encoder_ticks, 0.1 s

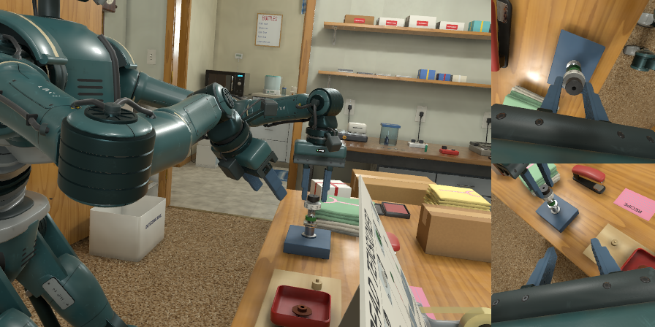R joints 75 45 -78 126 -128 63 45, 458 -49 174, 53 46 -71, 65 -76 -1, 56. L joints 74 17 -62 65 -115 103 127, 574 124 123, 0 0 -100, -100 7 0, 33. Torso joints 332. Base. Camera 409 -873 380, 1 98 -19, 100 1 9
2896,2561,1159,3487,595,2763,2556,56,2886,2244,1340,2791,745,3224,3497,33,332,0,0,2048

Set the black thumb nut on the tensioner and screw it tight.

2896,2561,1159,3487,595,2764,2556,56,2867,2231,1380,2789,709,3244,3787,33,332,0,0,2048
